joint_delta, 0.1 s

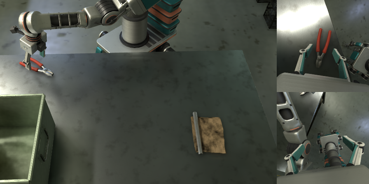R joints 116 3 -87 92 -103 115 -128, 415 57 278, 0 0 -100, 0 -100 0, 144. L joints 63 -16 4 49 134 132 70, 719 78 53, 7 -25 -97, -96 -29 1, 82. Torso joints 287. Camera 1023 1064 1083, -42 -42 -81, -73 68 2

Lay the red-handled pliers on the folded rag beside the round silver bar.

R501500501500500501500501 L494500500508503498501500
